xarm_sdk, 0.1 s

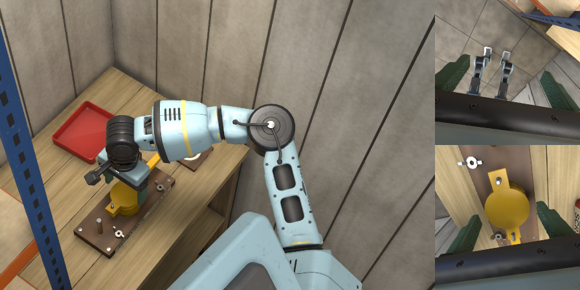R 507 -478 933, 1 1 -100, 93 -37 0, 86. L 430 -40 1075, 0 0 -100, 0 -100 0, 110. Base. Camera 238 244 2231, 5 -57 -82, -97 -21 8
right.set_servo_cartesian([507.5, -477.6, 933.5, 179.8, -0.4, 68.1])
right.set_gripper_position(663)
left.set_servo_cartesian([430.3, -40.1, 1074.6, 180.0, 0.0, 0.0])
left.set_gripper_position(850)
base.move(0.0, 0.0, 0.0)

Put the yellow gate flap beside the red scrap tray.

right.set_servo_cartesian([507.7, -477.4, 921.2, 179.6, 0.0, 68.4])
left.set_servo_cartesian([430.3, -39.8, 1074.6, 180.0, 0.0, 0.0])
base.move(0.0, 0.1, 0.0)
